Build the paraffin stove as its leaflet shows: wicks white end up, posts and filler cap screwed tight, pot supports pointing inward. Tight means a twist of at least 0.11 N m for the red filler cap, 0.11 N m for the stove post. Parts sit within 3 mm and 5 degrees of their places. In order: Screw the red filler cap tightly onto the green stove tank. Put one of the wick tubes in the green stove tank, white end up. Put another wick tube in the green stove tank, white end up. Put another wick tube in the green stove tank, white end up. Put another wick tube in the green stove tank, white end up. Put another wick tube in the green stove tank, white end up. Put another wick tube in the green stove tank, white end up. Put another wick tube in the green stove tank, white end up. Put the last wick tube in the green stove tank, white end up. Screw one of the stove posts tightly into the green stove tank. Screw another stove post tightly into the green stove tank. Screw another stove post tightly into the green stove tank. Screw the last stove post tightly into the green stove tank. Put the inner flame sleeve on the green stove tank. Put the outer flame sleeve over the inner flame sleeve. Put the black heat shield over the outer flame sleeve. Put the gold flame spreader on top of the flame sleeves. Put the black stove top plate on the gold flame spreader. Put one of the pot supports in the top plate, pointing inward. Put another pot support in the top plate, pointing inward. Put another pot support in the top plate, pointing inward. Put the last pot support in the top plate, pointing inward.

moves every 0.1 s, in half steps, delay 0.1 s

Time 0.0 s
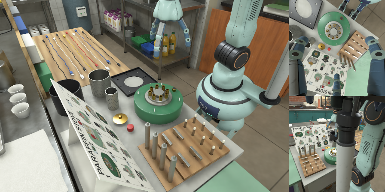C540 R519569408500600500557500418142t500418647i571541647m429541647e597509446

hold
B498497500
B492490500
B486483500
B483478500
B484479500
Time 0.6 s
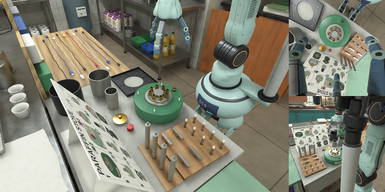C540 R520569414500600500557500418142t500418647i571541647m429541647e598509451

B490486500
hold
hold
hold
hold
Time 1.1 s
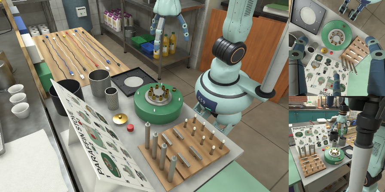C540 R520569420500600500557500418142t500418647i571541647m429541647e598509458

hold
hold
hold
R500478500t500509500i492495500m508495500
R498454498500498500500t500512500i490494500m510494500
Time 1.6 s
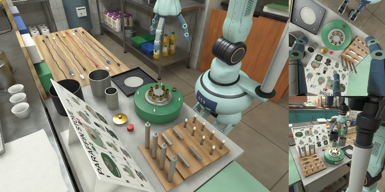C540 R520569420500600500557500418142t500419647i570541647m430541647e598509458

R487442485500492500500t500511500i491495500m509495500
R472448468500486500500t500508499i491495499m509495499
R450480444500478500500t500506500i491495500m509495500
R433514423500472498500t500505500i491495500m509495500
R422534410500466498500t500506500i490494500m510494500
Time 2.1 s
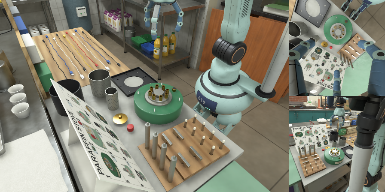C540 R512558411499600500567500426111t500435647i554531647m446531647e590511454

R418542406500462500500t500507500i490494500m510494500
R418544406498458502500t500508500i490494500m510494500
R420548406498456502500t500508500i490494500m510494500
R431562421498456500500t500508500i490494500m510494500
R446580438498458500500t500508500i489494500m511494500
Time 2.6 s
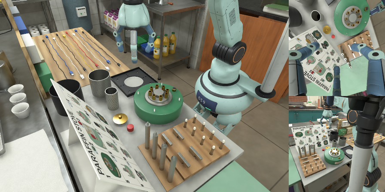C540 R491569387500600501590500455081t500446647i539523647m461523647e563523436

R468602464498458502500t500508500i489494500m511494500
R489620485498456502500t500511500i495497500m505497500
R498628498498456502500t500512500i495497500m505497500
R500632500500456502500t500512500
R500634500500458500500t500503499i494497498m506497498
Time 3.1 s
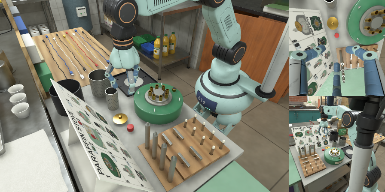C540 R485599380500600500600500494053t500462647i528516647m472516647e556530430

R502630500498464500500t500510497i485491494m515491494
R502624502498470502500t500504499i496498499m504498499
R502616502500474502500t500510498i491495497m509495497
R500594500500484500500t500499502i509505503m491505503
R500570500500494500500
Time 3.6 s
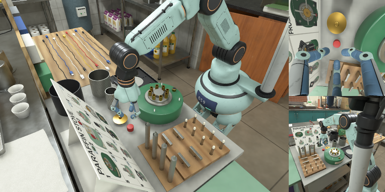C540 R485633380501600501597499524029t500473645i517510644m483510644e551536427

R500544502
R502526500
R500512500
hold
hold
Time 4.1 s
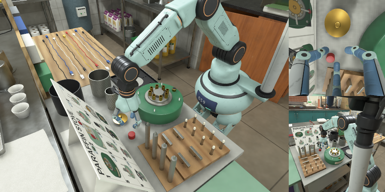C540 R485642380500600500597500525046t500469647i527515646m473515646e548539424

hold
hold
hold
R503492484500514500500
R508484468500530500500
